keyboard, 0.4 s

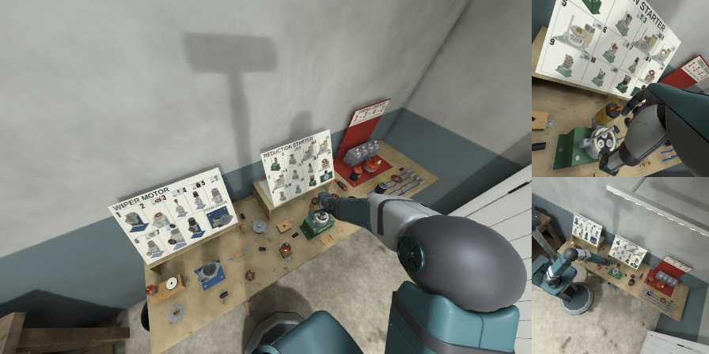R 241 700 400, 0 100 1, 12 -1 99, 41, tips 16 7 121, 16 82 117, 6 44 74. Base. Head 62 50. Camera 961, 0 77 64, 100 0 0

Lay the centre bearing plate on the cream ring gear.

> a74 f10 s54 q7 x17 thumb 0 8 -9 index 0 -5 1
